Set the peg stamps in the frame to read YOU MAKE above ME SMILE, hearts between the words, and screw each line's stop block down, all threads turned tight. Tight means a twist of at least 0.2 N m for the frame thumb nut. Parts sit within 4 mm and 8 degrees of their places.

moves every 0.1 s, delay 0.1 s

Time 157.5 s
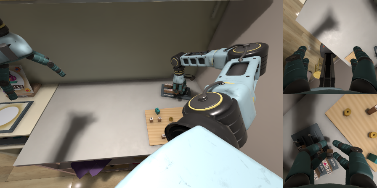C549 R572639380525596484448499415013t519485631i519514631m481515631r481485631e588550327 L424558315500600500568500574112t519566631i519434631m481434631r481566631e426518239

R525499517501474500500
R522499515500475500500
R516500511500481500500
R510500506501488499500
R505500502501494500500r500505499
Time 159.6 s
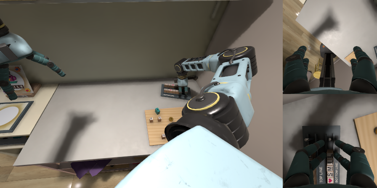C549 R580651388529596494482500402025t519479631i519521632m481518630r481482630e585555330 L424558315500600500568500574112t519566631i519434631m481434631r481566631e426518239

Rm500503501
hold
hold
R500493498500501499500
R500487497500503499500
R500482493500509499500
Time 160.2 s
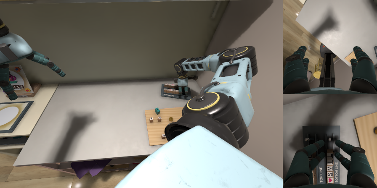C549 R580649387529595494481500402026t519479631i519521632m481521631r481479631e585554330 L424558315500600500568500574112t519566631i519434631m481434631r481566631e426518239

R501481487500516499500
R502486479500522499500
R504491472499525498500
R505496468499525498500
R504498466498526498500
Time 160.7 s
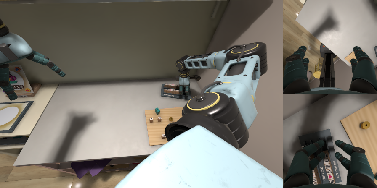C549 R581644380528595486454500411026t519479631i519521632m481521631r481479631e588550327 L424558315500600500568500574112t519566631i519434631m481434631r481566631e426518239

R504498466499526499500
R504499466498526499500
R504499466498526499500
R504499467498526499500
R504499467498526499500
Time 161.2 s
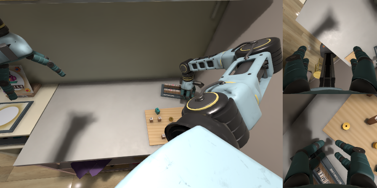C549 R583644366523594475426500433026t519479631i519521632m481521631r481479631e591545323 L424558315500600500568500574112t519566631i519434631m481434631r481566631e426518239

R504498467498526499500
R504498467498526499500
R503499467498526499500
R503499468498525499500
R503499468498525500500e507491488
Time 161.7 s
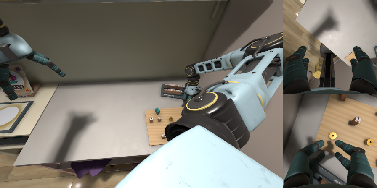C549 R584644353514593466407500464026t519479631i519521632m481521631r481479631e594540319 L424558315500600500568500574112t519566631i519434631m481434631r481566631e426518239

R504499468497526500500e508493487
R504498468497526500500
R504498468497526500500
R503499469498526500500
R503499469498526500500
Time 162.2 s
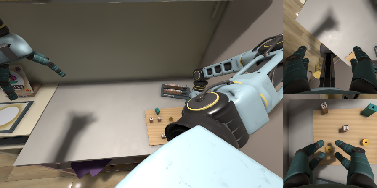C549 R585644341500592460400500499026t519479631i519521632m481521631r481479631e597536313 L424558315500600500568500574112t519566631i519434631m481434631r481566631e426519239

R504499470498526500500
R504499469498525500500
R504499469498525501500
R504499469498526501500
R504499470498526501500
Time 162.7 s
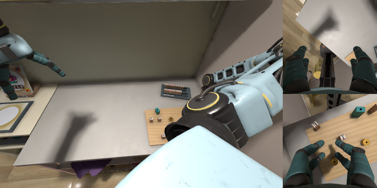C549 R586644329486591461406500535026t519479631i519521632m481521631r481479631e599531306 L424558315500600500568500574112t519566631i519434631m481434631r481566631e426519239

R504499470498526501500
R504499470498526501500
R504498470498526501500
R505498470498525502500
R505499471499525502500
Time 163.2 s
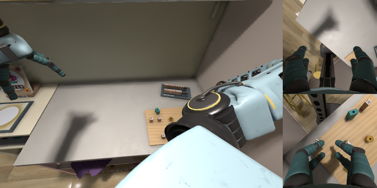C549 R587644317471590466425500566026t519479631i519521632m481521631r481479631e601527298 L424558315500600500568500574112t519566631i519434631m481434631r481566631e426519240

R505499471499525502500
R504500472499525501500
R504501475499524501500
R503503482499518501500
R502505489499512501500
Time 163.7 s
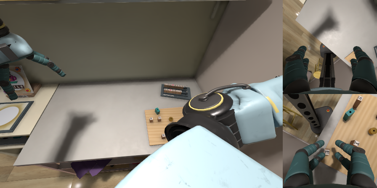C549 R589644308459589477451500587026t519479631i519521632m481521631r481479631e603526288 L424558315500600500568500574112t519566631i519434631m481434631r481566631e426519240

R501504494
hold
hold
hold
hold
R500505499
